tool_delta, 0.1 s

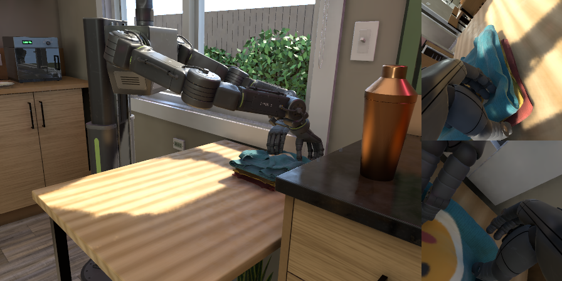R 322 371 1041, 3 98 -17, 79 8 61, 42, tips 13 13 105, 18 67 105, 3 67 105, -11 67 102, -23 69 92. L 236 372 1127, 2 98 -18, 59 13 80, 42, tips 12 -12 104, 18 -67 105, 3 -67 105, -11 -67 102, -23 -69 92. Base. Camera 421, 1 28 96, 100 -2 0

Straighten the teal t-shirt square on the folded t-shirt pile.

R499500497500500500499t500501500i500500500m500500500r500500500l500500500 L499500497500500500500t500501500i500499500m500500500r500499500l500501500 B500500500
